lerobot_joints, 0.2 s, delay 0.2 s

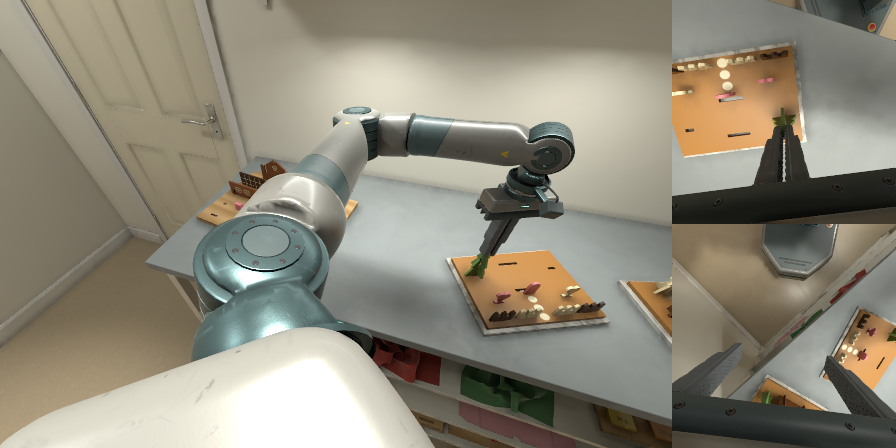R joints 104 17 -84 90 -76 100 -106, 601 -25 300, 0 0 -100, 0 100 0, 128. L joints 78 57 -75 108 -95 97 -55, 570 351 119, 0 1 -100, -97 26 0, 5. Torso joints 753. Base. Head 69 43. Camera 86 79 603, 26 68 -68, 93 -36 0
{"right_j1.pos": 104.3, "right_j2.pos": 17.2, "right_j3.pos": -84.1, "right_j4.pos": 89.6, "right_j5.pos": -76.4, "right_j6.pos": 100.0, "right_j7.pos": -105.7, "right_grip.pos": 100, "left_j1.pos": 77.9, "left_j2.pos": 57.4, "left_j3.pos": -74.6, "left_j4.pos": 108.5, "left_j5.pos": -95.1, "left_j6.pos": 97.0, "left_j7.pos": -55.2, "left_grip.pos": 4, "t1.pos": 753.1, "forward.pos": 0.0, "left.pos": 0.0, "turn_left.pos": 0.0, "pan.pos": 69.0, "tilt.pos": 43.0}

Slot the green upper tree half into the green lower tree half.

{"right_j1.pos": 104.3, "right_j2.pos": 17.2, "right_j3.pos": -84.1, "right_j4.pos": 89.6, "right_j5.pos": -76.4, "right_j6.pos": 100.0, "right_j7.pos": -105.7, "right_grip.pos": 100, "left_j1.pos": 76.7, "left_j2.pos": 57.4, "left_j3.pos": -74.9, "left_j4.pos": 108.4, "left_j5.pos": -96.1, "left_j6.pos": 95.9, "left_j7.pos": -55.3, "left_grip.pos": 0, "t1.pos": 753.1, "forward.pos": 0.1, "left.pos": -0.1, "turn_left.pos": 0.0, "pan.pos": 69.0, "tilt.pos": 43.0}
